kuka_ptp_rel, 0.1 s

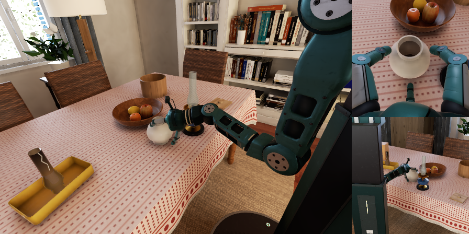R joints 43 -6 106 64 -47 70, 477 -251 864, 65 -47 -60, -75 -53 -40, 119, tips 0 -55 152, 49 28 153, -80 46 150. Torso joints 665. Base. Camera 300 371 1296, 16 -84 -52, -99 -15 -6

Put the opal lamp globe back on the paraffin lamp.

PTP_REL {A1 -0.09, A2 0.59, A3 -0.64, A4 -0.02, A5 0.09, A6 0.01}
GRIP(119.1)
